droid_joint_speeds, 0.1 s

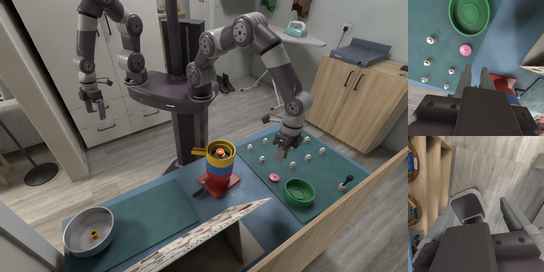R joints 13 -13 42 125 0 19 -1, 309 -243 211, 14 -3 -99, -21 -98 0, 94. L joints 66 31 22 83 1 44 -2, 239 593 189, 1 0 -100, 90 -43 1, 20. Torso joints 716. Base. Camera 843 552 740, -70 -32 -64, -40 92 -1

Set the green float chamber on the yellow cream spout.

[0.00, 0.00, 0.00, 0.00, 0.00, 0.00, 0.00, 0.00, 0.31, 0.76, -0.29, -0.83, 0.00, 0.37, -0.15, 0.78, 0.000, 0.000, 0.000, 0.00]
